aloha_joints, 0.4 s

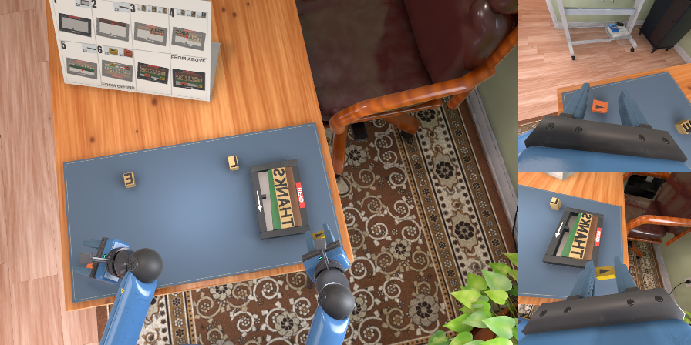R joints 12 -13 118 22 -58 129, 517 -237 843, 77 16 -61, 42 -85 31, 35. L joints -14 -7 114 -54 -105 -100, 402 315 850, 11 78 -61, 99 -13 0, 54. Torso joints 623. Base. Camera 205 -118 2211, 32 3 -95, 10 -99 0
[-0.247, -0.121, 1.992, -0.951, -1.839, -1.744, 0.57, 0.213, -0.226, 2.067, 0.389, -1.008, 2.260, 0.37, 0.623, 0.000, 0.000, 0.000]

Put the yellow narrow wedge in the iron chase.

[-0.247, -0.122, 1.993, -0.951, -1.839, -1.744, 0.57, 0.132, -0.132, 2.033, 0.255, -1.088, 1.858, 0.33, 0.623, 0.000, 0.000, 0.000]
